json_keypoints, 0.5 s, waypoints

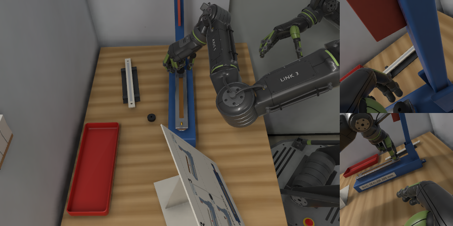R 276 77 132, -34 81 -47, 94 34 -10, 96, tips 15 -12 123, 21 106 124, 4 106 125, -13 107 122, -28 104 102. L 526 293 99, 1 0 -100, -74 -67 -1, 40, tips 15 -19 124, 24 -74 125, 6 -74 125, -10 -41 60, -22 -41 53. Base. Camera 26 915 839, 42 -47 -78, -78 -63 -5
{"right": {"points": [317.7, -20.1, 189.1, 222.1, 57.5, 138.1, 330.6, 96.7, 126.3], "thumb": [15.0, -12.0, 123.1], "index": [21.1, 105.7, 124.2], "middle": [4.0, 106.3, 125.3], "ring": [-12.5, 106.7, 121.6], "little": [-28.1, 104.4, 102.2]}, "left": {"points": [524.9, 292.9, 218.7, 503.7, 273.3, 98.5, 548.2, 313.0, 99.0], "thumb": [15.3, -19.4, 124.2], "index": [24.4, -74.3, 125.3], "middle": [6.0, -73.7, 125.2], "ring": [-9.8, -40.9, 59.7], "little": [-22.1, -40.8, 52.8]}, "base": [0.0, 0.0, 0.000]}

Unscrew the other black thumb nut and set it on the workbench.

{"right": {"points": [316.7, -19.0, 189.4, 221.2, 58.6, 138.3, 329.7, 97.8, 126.6], "thumb": [14.9, -12.0, 123.1]}, "left": {"points": [523.0, 294.9, 217.5, 493.6, 302.5, 97.5, 551.8, 285.9, 97.5], "thumb": [15.3, -19.3, 124.2], "index": [23.4, -74.3, 125.3], "middle": [6.0, -74.7, 124.9], "ring": [-9.8, -39.5, 64.1], "little": [-21.0, -39.2, 59.2]}, "base": [0.0, -0.1, 0.000]}
